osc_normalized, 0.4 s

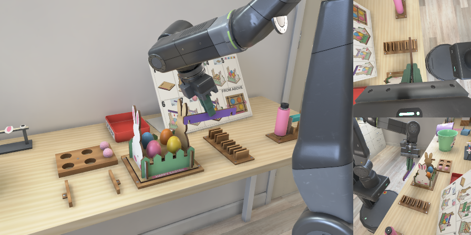R 471 13 966, 0 -45 -89, -100 0 -1, 5. Base. Camera -161 417 1269, 83 -39 -40, -43 -90 1

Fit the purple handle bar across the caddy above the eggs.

[0.064, 0.451, 0.326, -0.004, -0.003, -0.011, 1.00, 0.000, 0.000, 0.000]
